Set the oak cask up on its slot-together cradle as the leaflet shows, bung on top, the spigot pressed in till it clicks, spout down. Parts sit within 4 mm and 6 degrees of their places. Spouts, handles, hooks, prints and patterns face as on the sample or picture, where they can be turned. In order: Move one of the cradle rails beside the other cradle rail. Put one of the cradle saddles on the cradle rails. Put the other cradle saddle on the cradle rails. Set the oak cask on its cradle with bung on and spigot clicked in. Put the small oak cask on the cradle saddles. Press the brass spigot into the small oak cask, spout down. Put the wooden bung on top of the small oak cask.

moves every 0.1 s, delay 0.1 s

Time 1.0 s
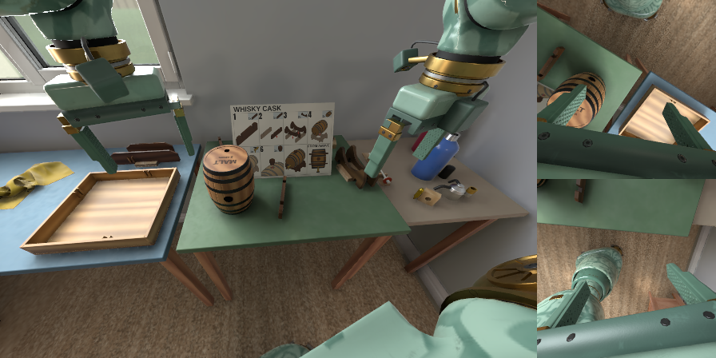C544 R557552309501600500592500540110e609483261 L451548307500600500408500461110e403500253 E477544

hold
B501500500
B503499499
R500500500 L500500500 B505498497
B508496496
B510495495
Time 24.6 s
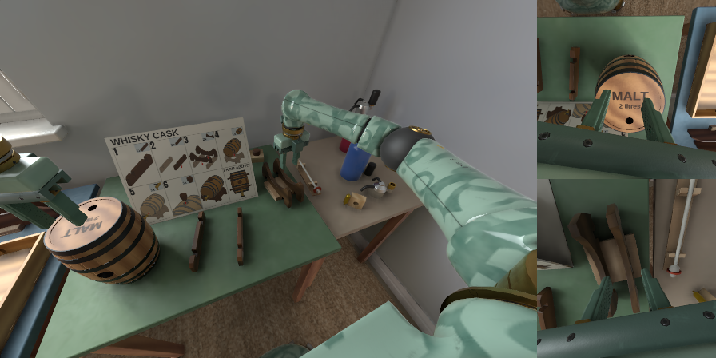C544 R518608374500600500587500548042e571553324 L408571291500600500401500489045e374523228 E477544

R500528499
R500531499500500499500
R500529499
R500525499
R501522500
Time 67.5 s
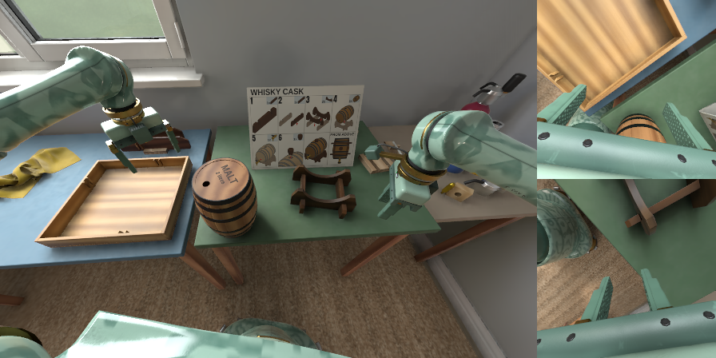C550 R572599306500600499539501592042e625554258 L422587338500600499573500568110e378544282 E508550

R483501498502502503540 L515505500496504498500
R469503497503504505540 L528510500493508497500
R457503497505506506530 L539514501491511495500
R448504496506508508500 L546517501489513494500
R445504496506508509500 L548518500488514494500
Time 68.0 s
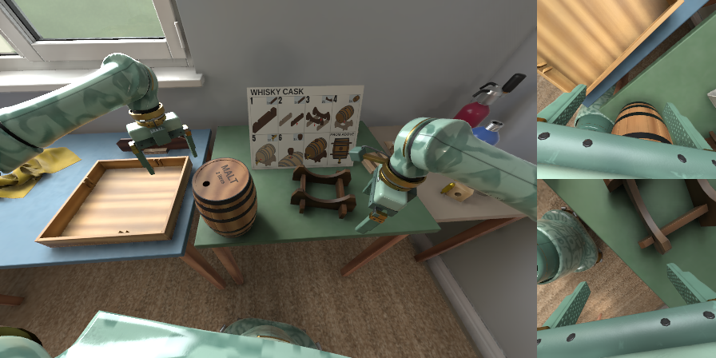C550 R557600305493600505545498589110e621556262 L435592338505599488581503558110e384547289 E508550

R445504496506508509500e477518519 L547516500487514494500
R446503496506508509500e474519519 L545515500487513493500
R445503496506507509500e471519519 L542514499488513493500
R445503496507507509500e468519518 L538512498489514493500
R445504495507508509500e465519517 L531509497489514494500
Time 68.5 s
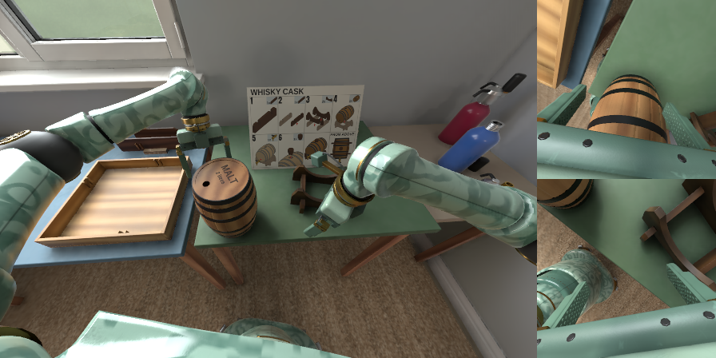C550 R528602303480596518558497582110e609565272 L458600338510592463594504535110e404552302 E508550

R446503496507508509500e463519516 L525507497489512494500
R445503496506508509500e460519514 L517504498492509495500
R445503496506507508500e457519512 L510502499495506497500
R448503496506507508500 L504500499
R452503496506507508500
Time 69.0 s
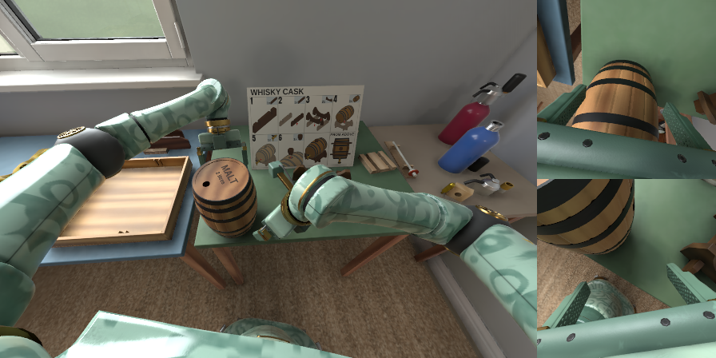C550 R500604301469590531569498572110e589574280 L468603338509585448598500518110e420554308 E508550

R463502497505505506500
R476501498504503504500 L500499499500500500500
R489500499
hold
hold
